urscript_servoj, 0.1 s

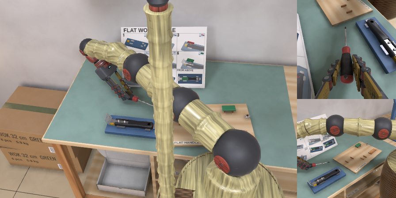R joints -47 85 -9 35 -14 106 -23, 551 458 60, -24 -61 -76, -94 35 2, 32. Torso joints 145. Camera -504 127 1080, 70 15 -70, 15 -99 -6
servoj([-0.8176, 1.4837, -0.1592, 0.6182, -0.2524, 1.8541, -0.3948])
rq_move(193)
set_torso([0.145])

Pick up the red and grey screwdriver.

servoj([-0.8391, 1.3161, -0.1273, 0.8095, -0.2037, 1.7542, -0.5099])
rq_move(255)
